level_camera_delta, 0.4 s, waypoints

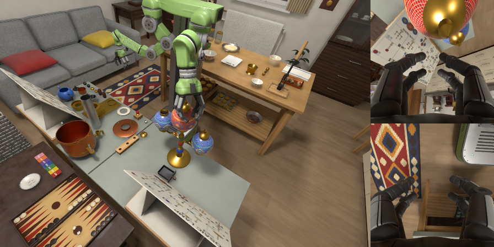R -490 823 1459, 0 100 0, 86 0 -51, 65, tips 18 -40 146, 18 40 146, -18 40 146, -18 -40 146. L 63 465 481, 14 91 -39, 94 0 34, 24, tips 19 20 146, 18 -20 146, -18 -19 146, -18 19 146. Base. Camera 883, 7 72 69, 100 -10 0

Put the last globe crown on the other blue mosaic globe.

R500500500500500500501t500500500i500500500m500500500r500500500 L403486544500526500501t500500500i500500500m500500500r500500500 B500500500
